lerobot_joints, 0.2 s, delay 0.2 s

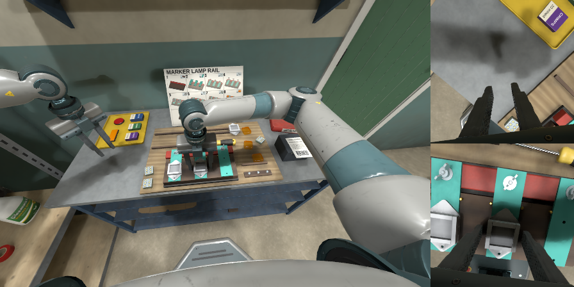R joints 82 15 -87 117 83 -94 102, 455 18 68, 0 0 -100, -1 -100 0, 71. L joints 116 62 -117 117 -81 82 -77, 517 368 148, 0 0 -100, 78 -62 0, 33. Torso joints 632. Base. Camera 133 -7 574, 65 -7 -76, -11 -99 0
{"right_j1.pos": 81.9, "right_j2.pos": 15.0, "right_j3.pos": -87.4, "right_j4.pos": 117.4, "right_j5.pos": 82.8, "right_j6.pos": -94.0, "right_j7.pos": 102.3, "right_grip.pos": 55, "left_j1.pos": 116.4, "left_j2.pos": 62.3, "left_j3.pos": -117.3, "left_j4.pos": 116.8, "left_j5.pos": -81.0, "left_j6.pos": 81.5, "left_j7.pos": -77.4, "left_grip.pos": 26, "t1.pos": 631.7, "forward.pos": 0.0, "left.pos": 0.0, "turn_left.pos": 0.0}

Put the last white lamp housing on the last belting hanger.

{"right_j1.pos": 83.5, "right_j2.pos": 14.9, "right_j3.pos": -86.0, "right_j4.pos": 117.7, "right_j5.pos": 85.1, "right_j6.pos": -95.0, "right_j7.pos": 102.6, "right_grip.pos": 55, "left_j1.pos": 116.4, "left_j2.pos": 62.4, "left_j3.pos": -117.3, "left_j4.pos": 116.8, "left_j5.pos": -81.0, "left_j6.pos": 81.5, "left_j7.pos": -77.4, "left_grip.pos": 26, "t1.pos": 631.8, "forward.pos": 0.0, "left.pos": 0.0, "turn_left.pos": 0.0}
